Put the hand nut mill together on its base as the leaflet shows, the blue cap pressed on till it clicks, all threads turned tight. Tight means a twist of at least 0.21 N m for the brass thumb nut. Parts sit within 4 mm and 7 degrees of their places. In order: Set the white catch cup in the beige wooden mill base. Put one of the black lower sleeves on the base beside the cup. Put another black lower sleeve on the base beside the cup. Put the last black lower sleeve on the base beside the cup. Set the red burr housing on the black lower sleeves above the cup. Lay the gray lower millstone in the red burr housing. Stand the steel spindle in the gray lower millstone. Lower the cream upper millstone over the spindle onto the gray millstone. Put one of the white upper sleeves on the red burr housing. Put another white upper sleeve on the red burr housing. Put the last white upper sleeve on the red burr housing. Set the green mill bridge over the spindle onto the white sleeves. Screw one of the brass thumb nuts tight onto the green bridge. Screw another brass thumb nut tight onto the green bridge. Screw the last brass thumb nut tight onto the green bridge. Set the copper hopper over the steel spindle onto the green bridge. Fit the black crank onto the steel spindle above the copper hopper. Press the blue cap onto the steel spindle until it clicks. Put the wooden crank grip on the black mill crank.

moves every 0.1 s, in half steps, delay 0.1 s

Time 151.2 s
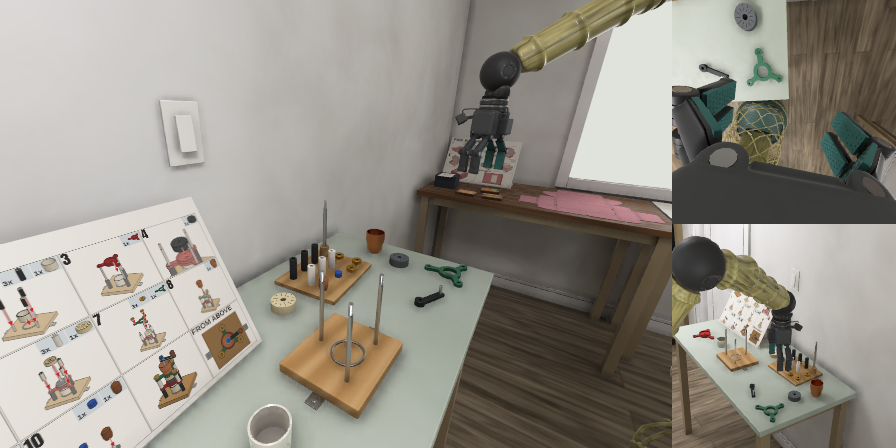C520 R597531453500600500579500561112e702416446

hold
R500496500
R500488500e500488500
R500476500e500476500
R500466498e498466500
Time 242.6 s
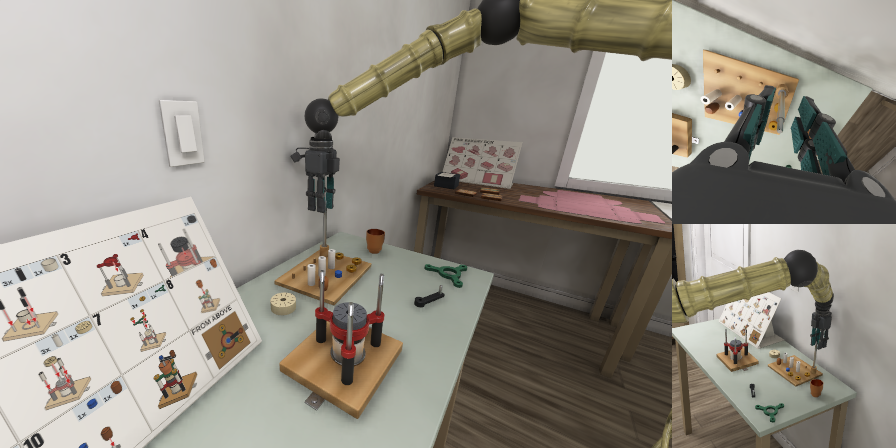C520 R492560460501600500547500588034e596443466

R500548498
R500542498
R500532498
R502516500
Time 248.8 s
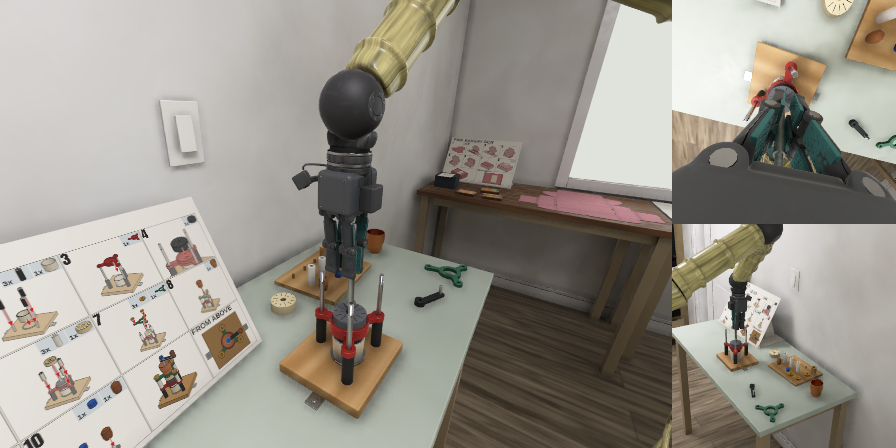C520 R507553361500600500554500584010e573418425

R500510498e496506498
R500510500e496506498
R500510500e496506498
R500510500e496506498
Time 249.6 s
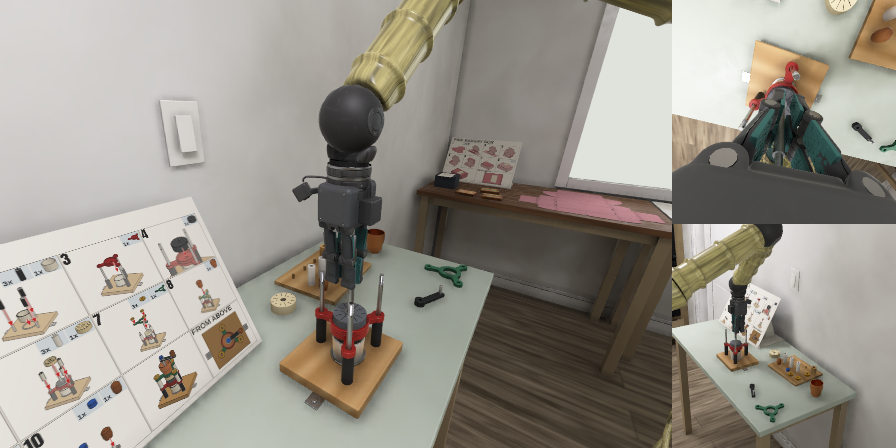C520 R507557361500600500554500584010e571420424

hold
hold
R500502500502500502518
R500498500
R500482500
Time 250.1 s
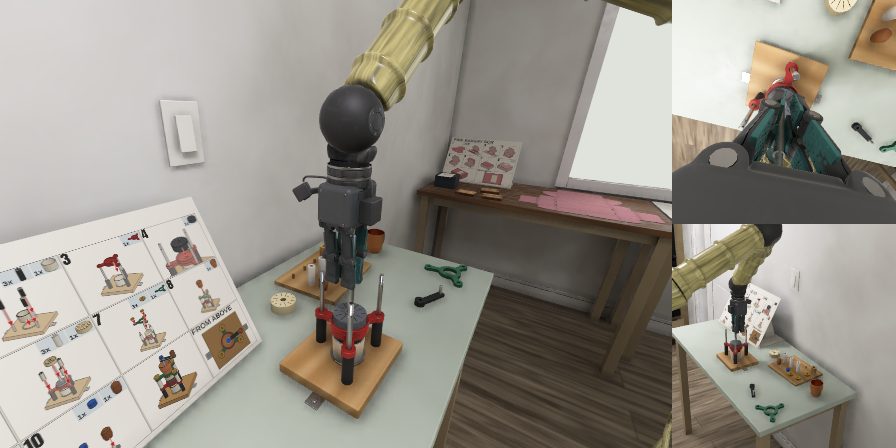C520 R507557361499600500554500584015e571420424

R502462500e515484510
R502446498
R500444500
R494454505
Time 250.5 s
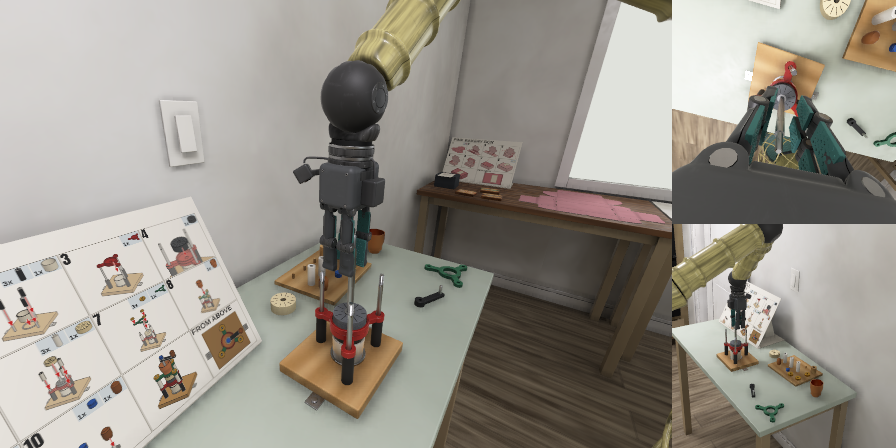C520 R507548361499600501554500584028e574417425

R489472509500496498500
R474490523498486496500e503520524
R462508538498476496508e495542531
R449522550497458492500e487562532
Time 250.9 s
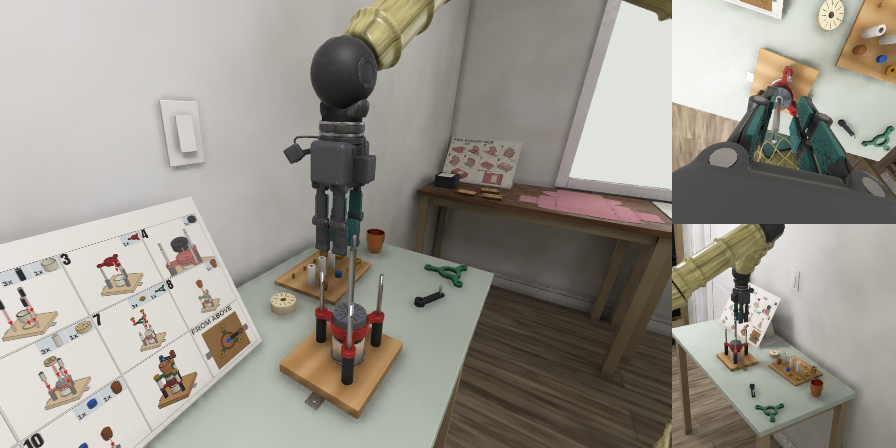C520 R503544365501600500548500588028e577415428

R443530554497442490521e481574526
R443532554497434490500e478574516
R447530552499430490519e474568505
R451530547501428488500e471564491
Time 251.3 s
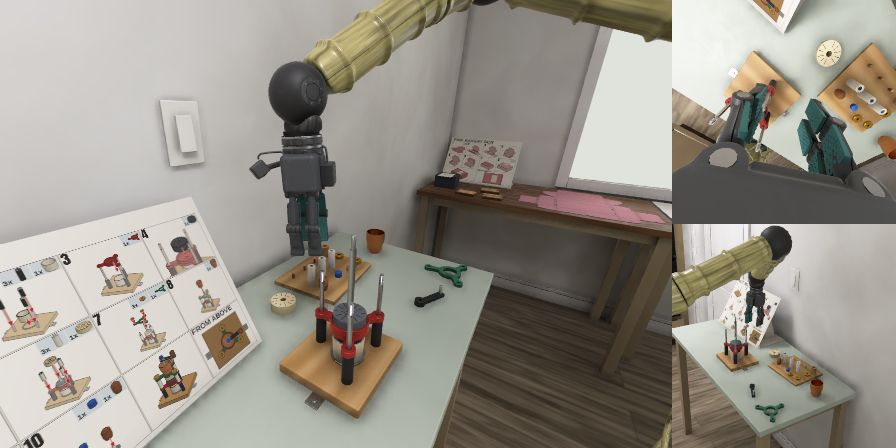C520 R490550377509600499506500600056e573430434

R455534545503428488512
R458542541505430489500
R460546538505432491500
R465552534507434493500e473552473
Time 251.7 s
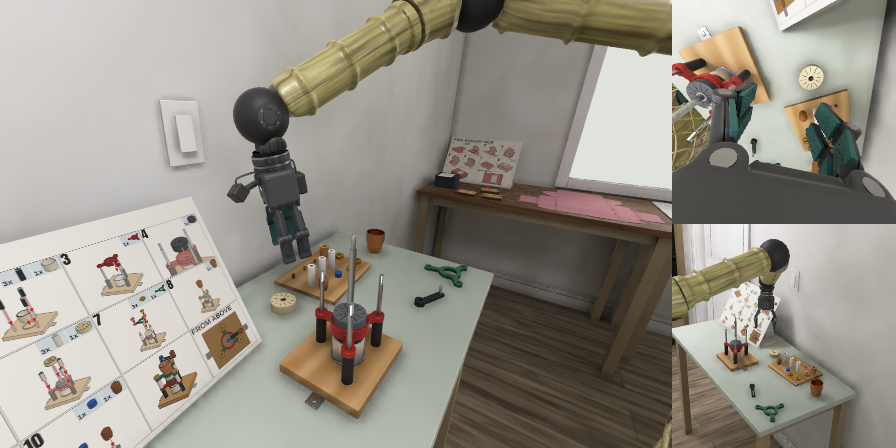C520 R480558387517598508454501589076e566443430

R471556527507438493500
R476564523508444495500
R480568516508452497500
R487570509508464499500
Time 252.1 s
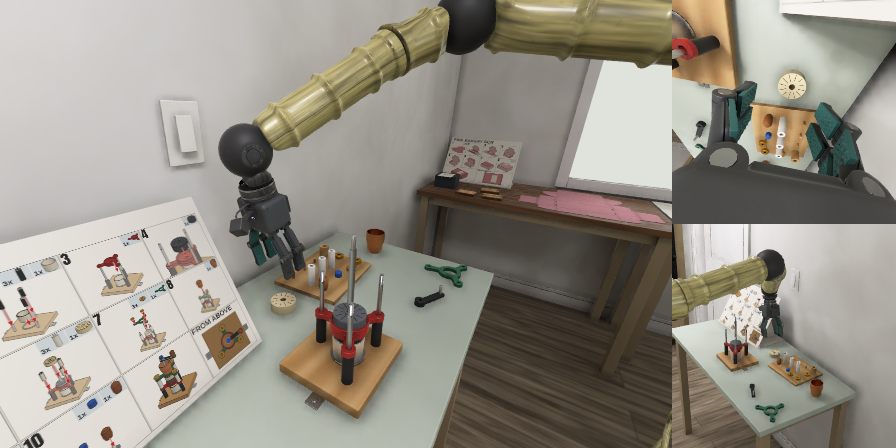C520 R474571393516597520420501560076e561454423

R492564505506478499500e486542479
R496552502502488502500e493536493
R500538502500496502500
R502518498
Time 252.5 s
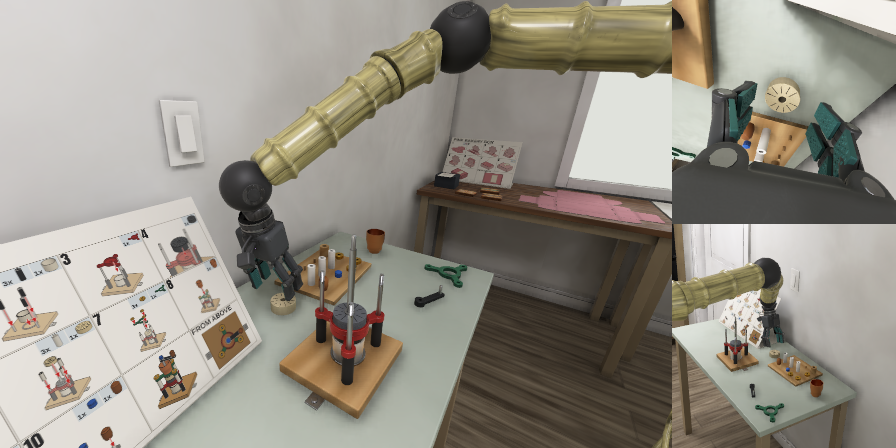C520 R472584394514596525412500547076e558463419

hold
hold
hold
R502518498
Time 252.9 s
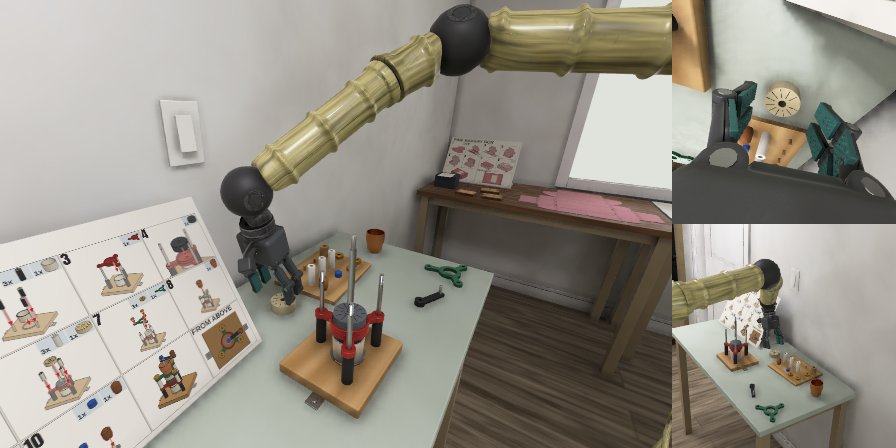C520 R472586394514596525412500547076e557465418

R504538496
R502544496
R500536498
R502520500
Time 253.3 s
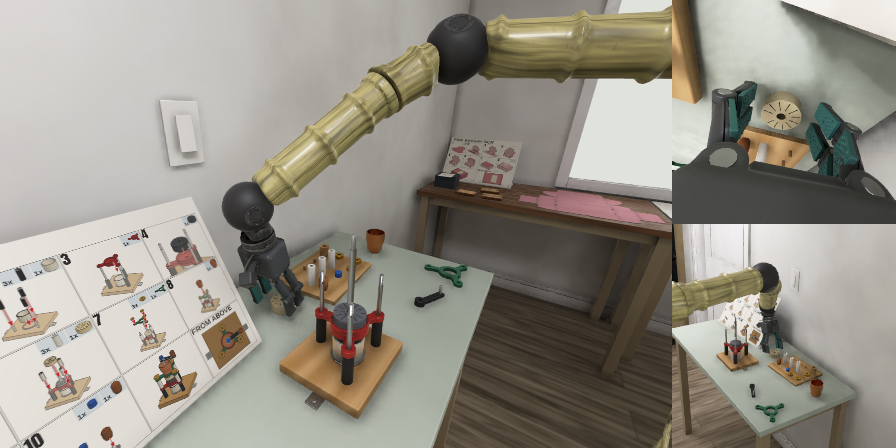C520 R472593393514596525412500547076e556469416

hold
hold
R500500498500500500473
hold
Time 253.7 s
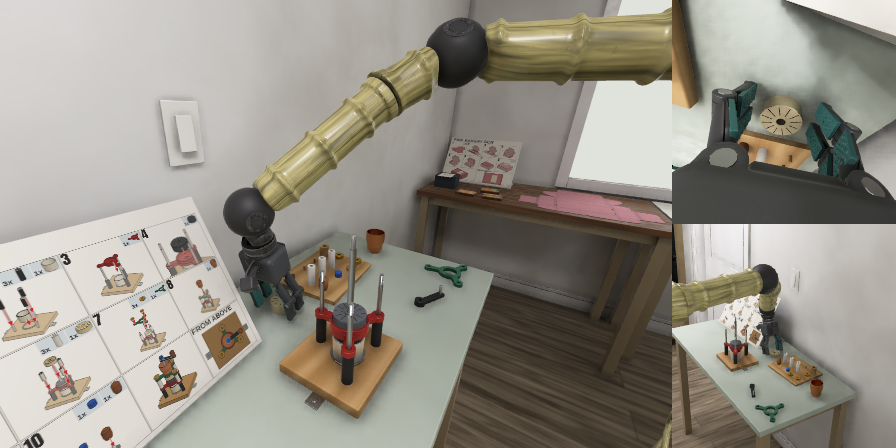C520 R473595394514596525412500547075e556470416

hold
hold
hold
hold
R502480500e505490512
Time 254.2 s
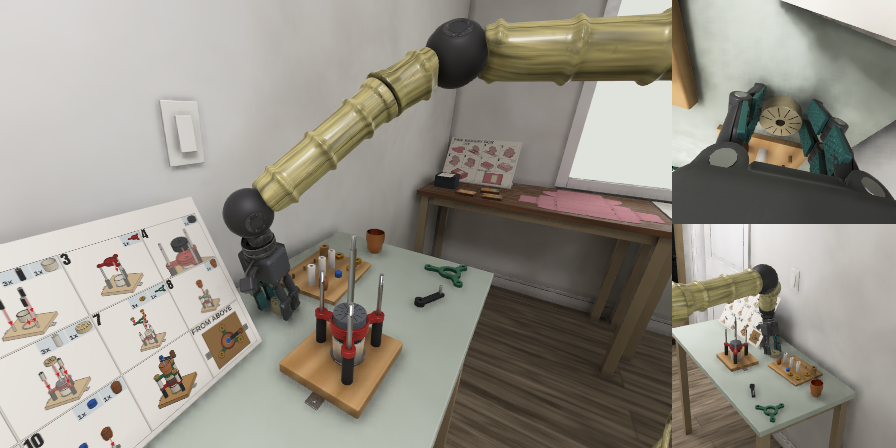C520 R472595393514596525412500547055e556470416

R502458500
R502434498500498500500
R503416494500496500500
R503404494500494500500e514436519
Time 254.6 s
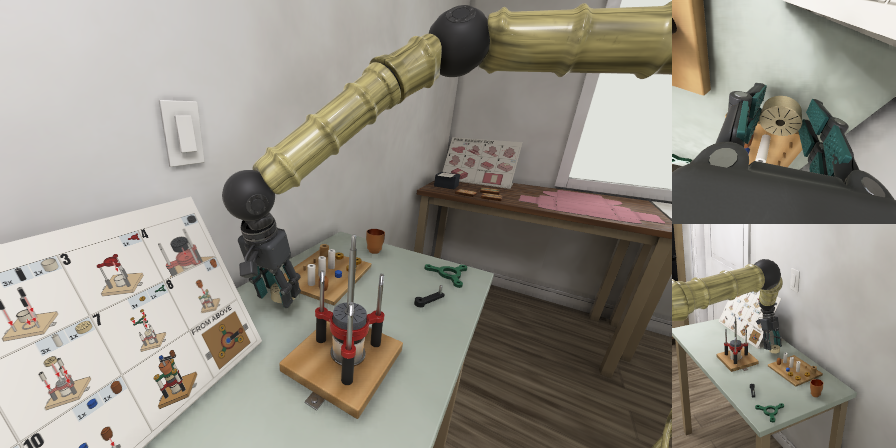C520 R473585393513596525411500546055e557465418

R507400493502492500500e518438522
R509402491502488498500e520440520
R511404487500486498500
R514410482500486498500
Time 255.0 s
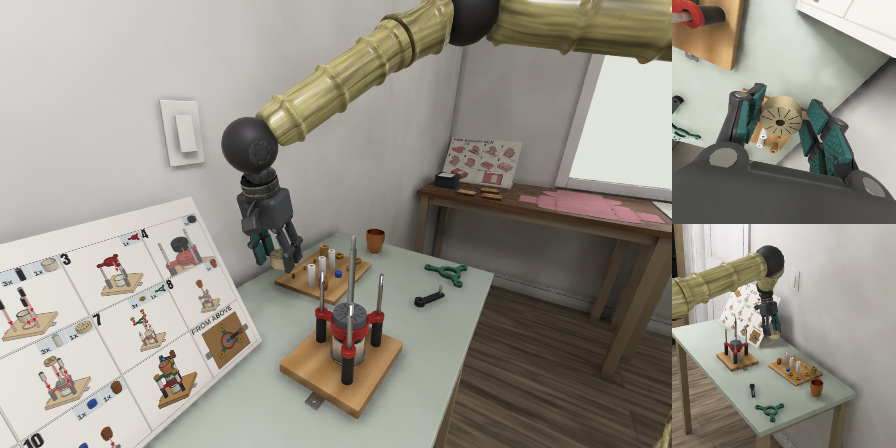C520 R474564392511596526408500539055e561451423

R518416478500486500500e519444512
R522424476500488500500e519452512
R524432475500488498500e519454508
R525438471502488498500e517458504
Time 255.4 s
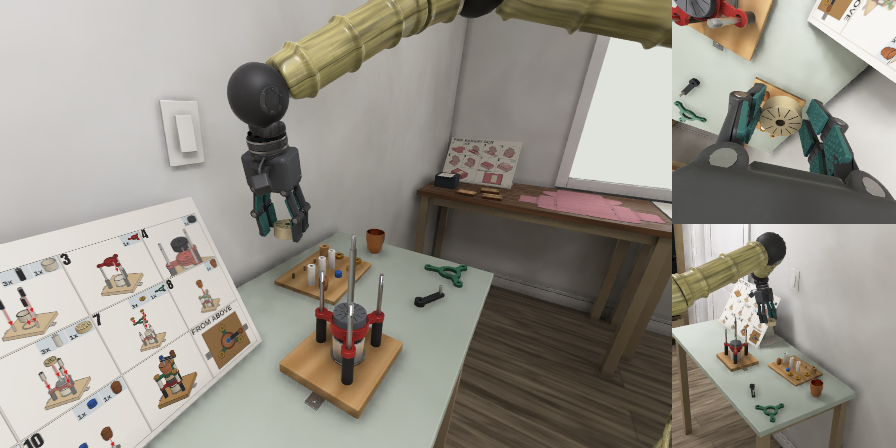C520 R479546387508596527405499530055e566438426

R529444469502488500500
R533452466500488500500
R534460464500488500500
R536468460500490498500
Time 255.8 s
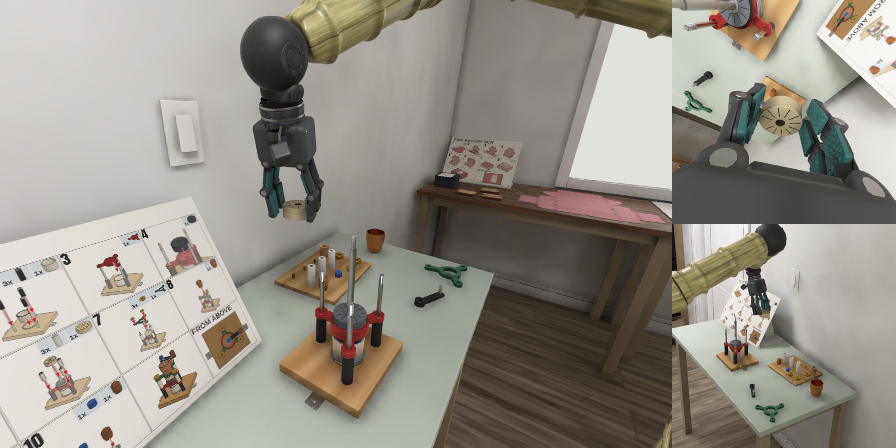C520 R485535380505596528402499521055e570429427

R541472453500490498500e510476499
R554472440500488500500e512474499
R565472431500486500500e511468493
R567476429500488500500e506470485
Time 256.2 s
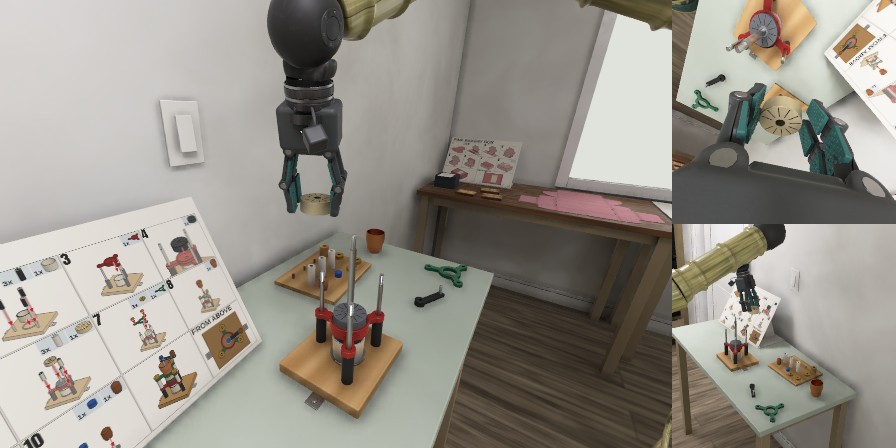C520 R496529369502596529401499512055e573422427

R559486433500492498500e502478484
R547502449500494498500e496488482
R532514464500496498500e492498485
R518524480e491508489
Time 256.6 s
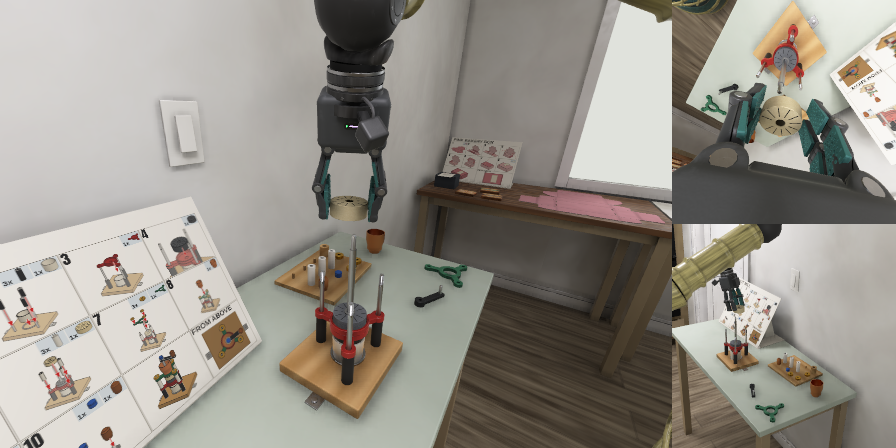C520 R508527357501596529400499505055e573417424

R509526491e491512493
R504516496
hold
hold
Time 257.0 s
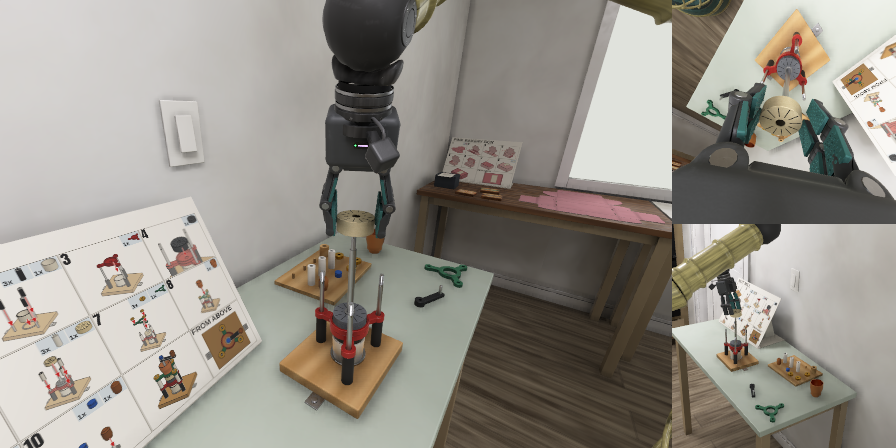C520 R510532355501596529400500505055e572418422

hold
R500502498
R498506498
R498508498502500500500
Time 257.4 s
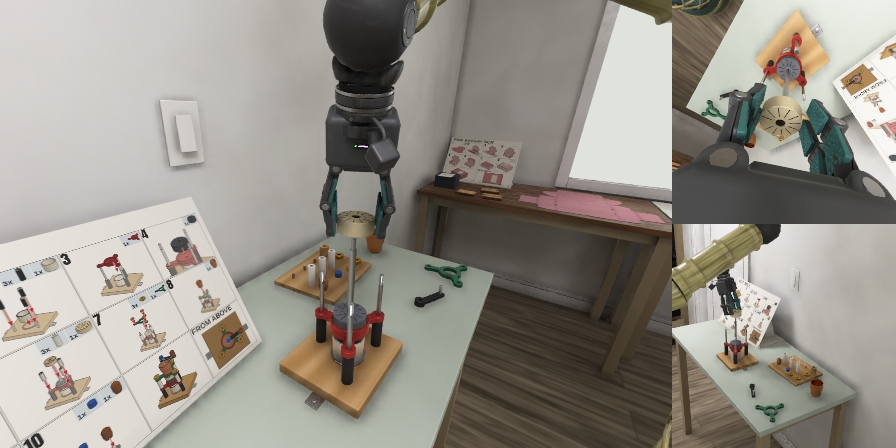C520 R510532355501596529400500505055e572418422

R500508496
R500508496
R500508498
R500510500
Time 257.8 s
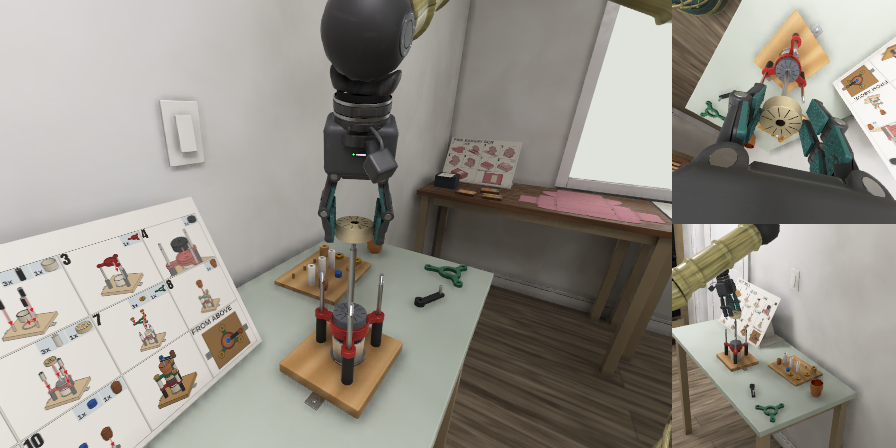C520 R509534354501595530400500505055e571419421

R502510500
R502510500
R502508500
R500508498
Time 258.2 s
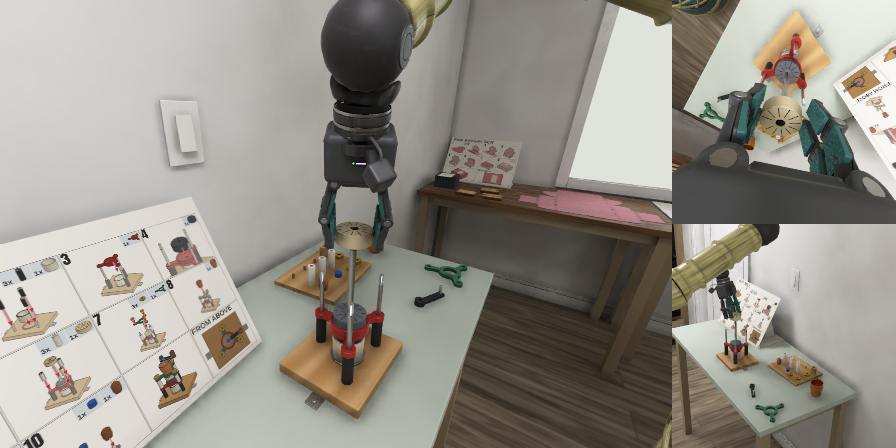C520 R509537354501595530400500505055e570420420

R500508498
R500510500e496508500
R500510500e496510502
R500508500e496508500
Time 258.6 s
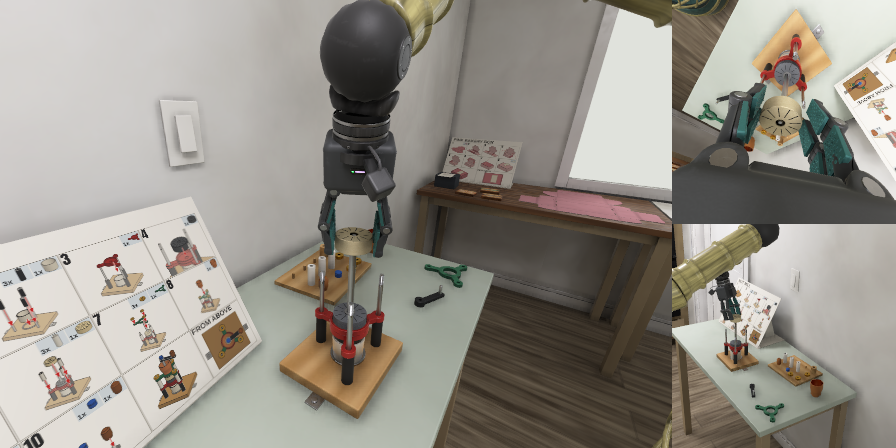C520 R509539354502595530400500505055e569421420

R502508498e496506498
R502506498
hold
hold
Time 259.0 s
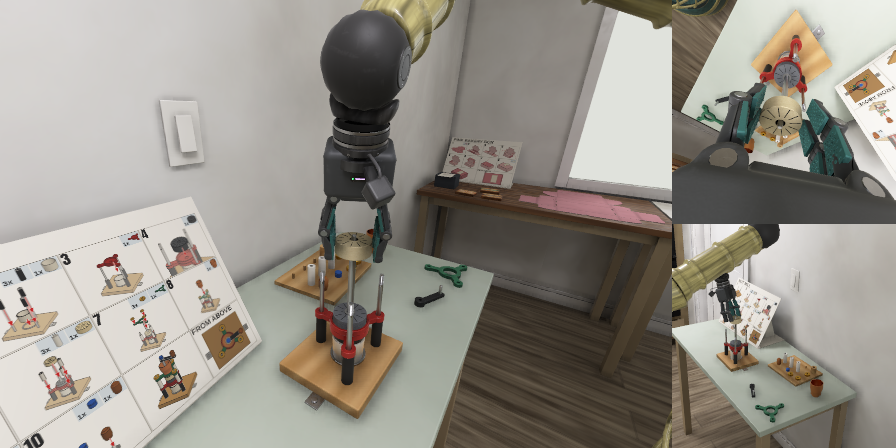C520 R509541354501595530400500505055e568423420

hold
R500514500
R500532500
R500548500502500500500e485526492
R500554500e483532492
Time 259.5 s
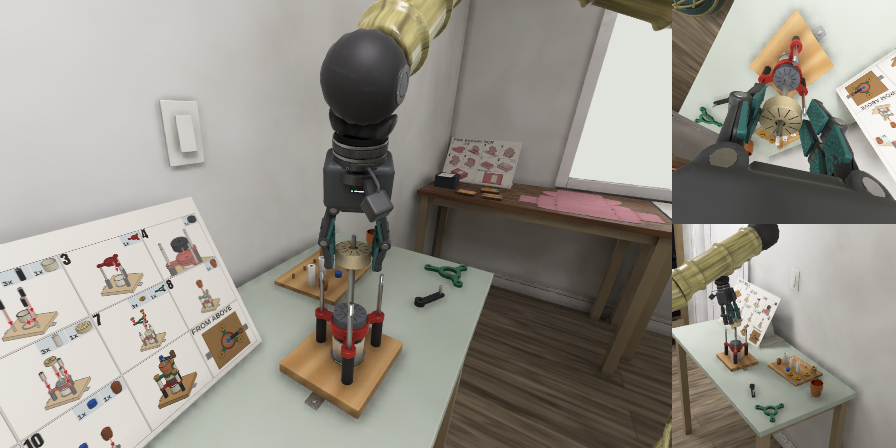C520 R509546354501595530400500505055e567424419

R502558500e483532490
R502558498e483532490
R500558498e483534490
R500556500e485532490
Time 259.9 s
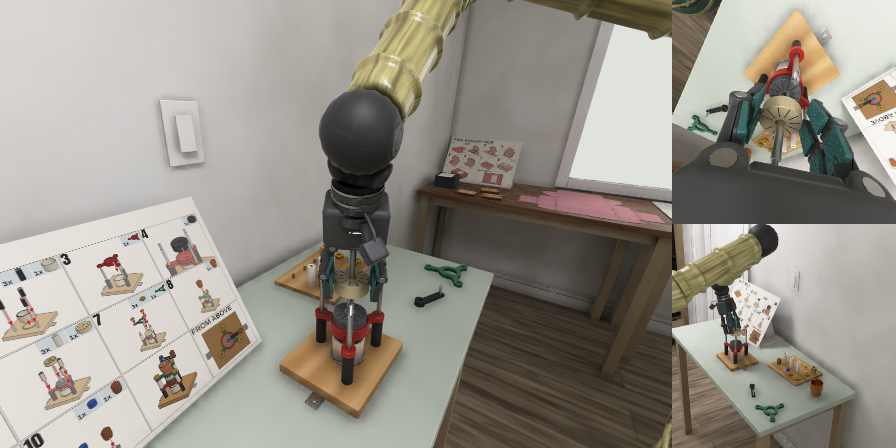C520 R510559354502595530400500505055e563432417

R502544500e489526493
R502528500
R500514500
R500504498
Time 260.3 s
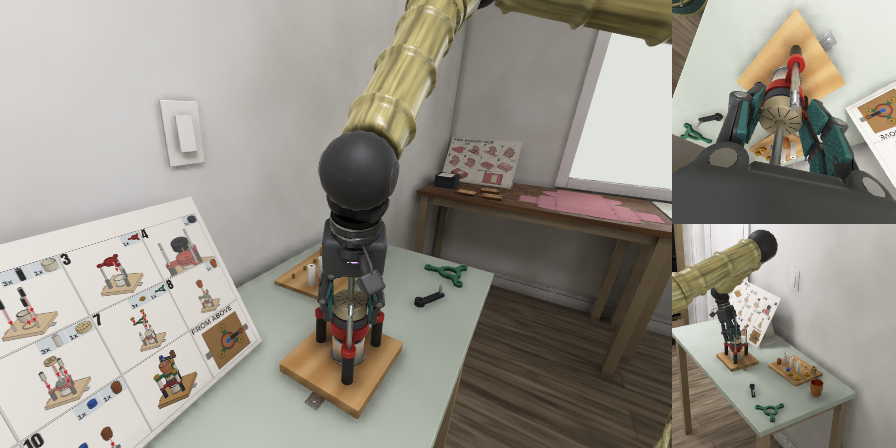C520 R509568354502595530400500505055e561438415

hold
hold
R500500500500500500510
R500500500500500500508
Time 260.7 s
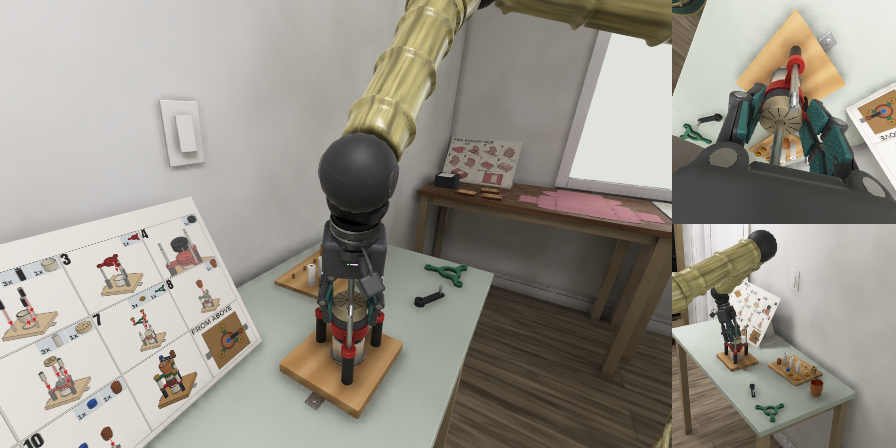C520 R509568354502595530400500505056e561438415

hold
hold
R502496500
R502480500
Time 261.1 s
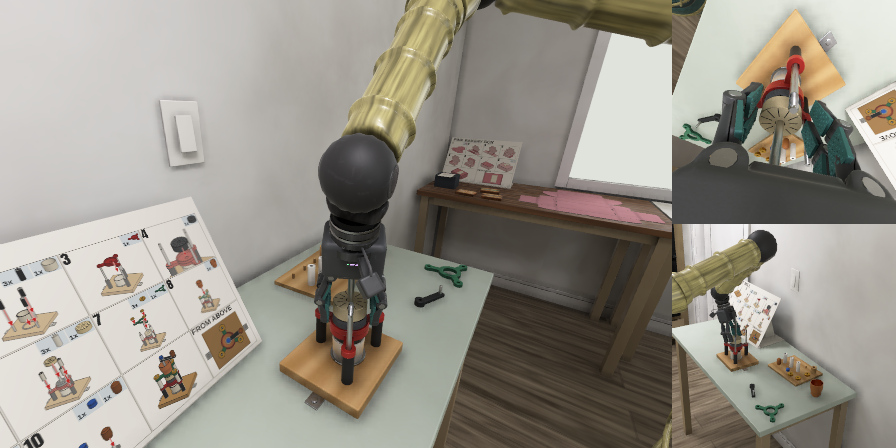C520 R509568354502595530400500505064e561438415

R500458500
R500436502498500500500e520466520
R501420506e527460527
R499416512496502500500e529460531
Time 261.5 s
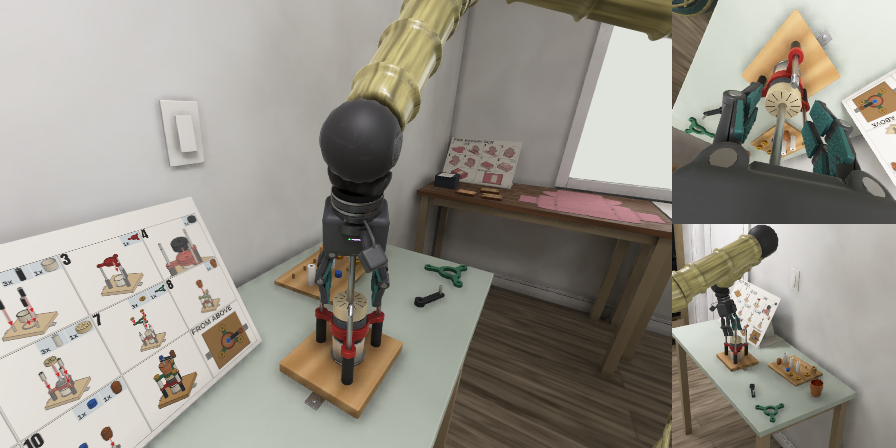C520 R509557355501596530400500505064e563433417

R496420515496504500500e531460531
R496428519496504500500e531464531
R496434521496502500496e530472533
R495444527496502498500
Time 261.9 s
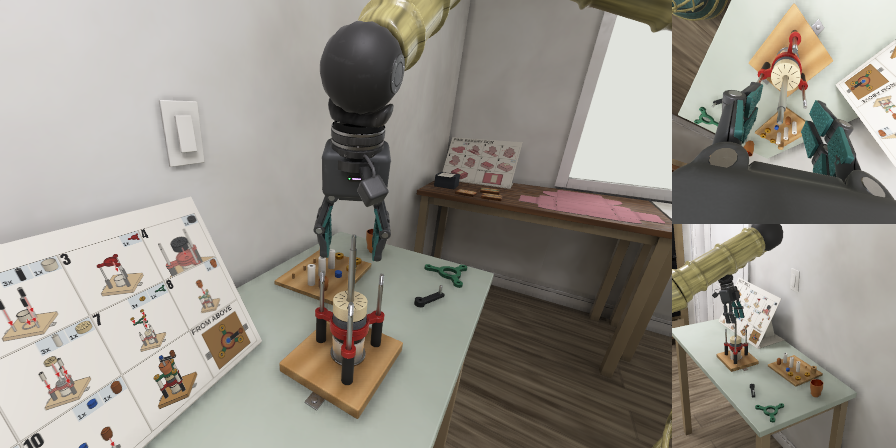C520 R509540358501596526400499507064e570424424

R495454533496504498493
R494464539496504500500
R493472543496502500496
R491482547494502501500e527506541
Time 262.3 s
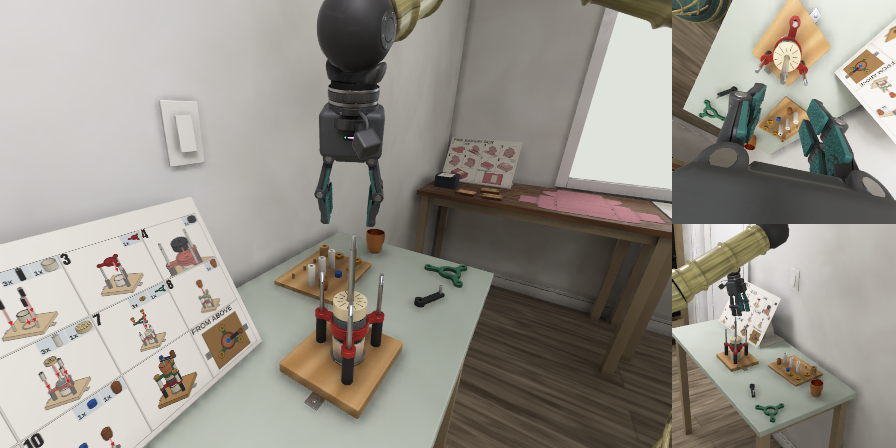C520 R507531366502597523400500509053e576420432

R489494551494504501495e525514544
R490504555496504500500e523516542
R490512557494504501495e523518542
R490522559494504501500e523524542
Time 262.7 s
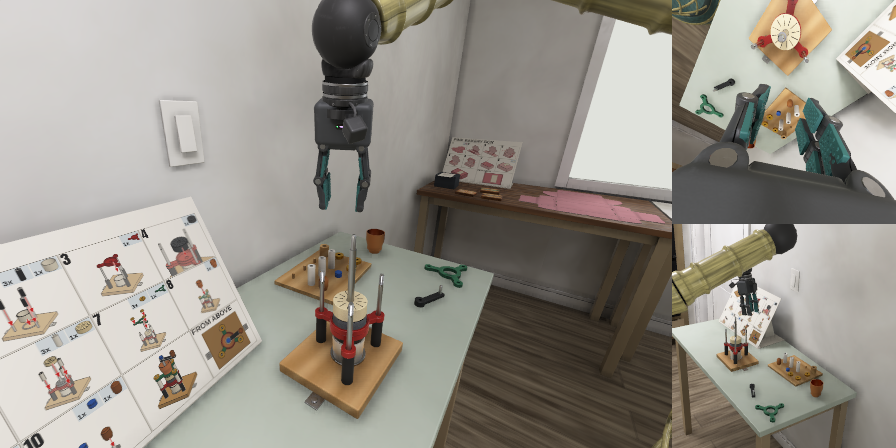C520 R505530378502598519401500512043e582422441

R489530566494504501493e523530544
R486542576492506501500e525536548
R485552586490506503500e528542551
R484560594490506503500e530546551
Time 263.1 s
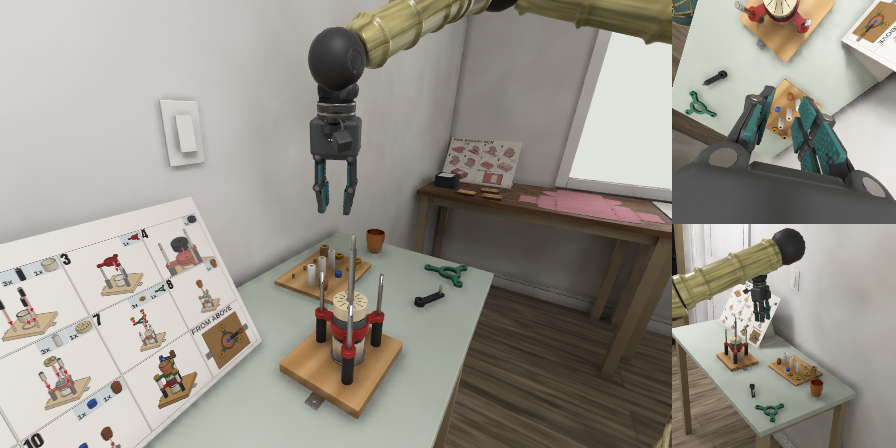C520 R502538393502599512401500516033e587429451

R482564598488506503500e529550549
R482566596490506503500e525554544
R485570590492506503500e520554536
R486570578492506503500e513552527
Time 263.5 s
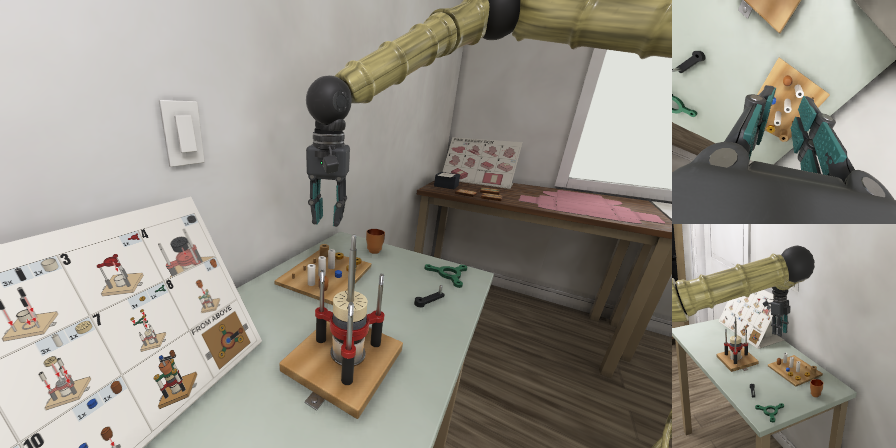C520 R498552415501600504402500520034e592440461

R489568564494504503500
R493564545
R495558531500502502500
R498548516
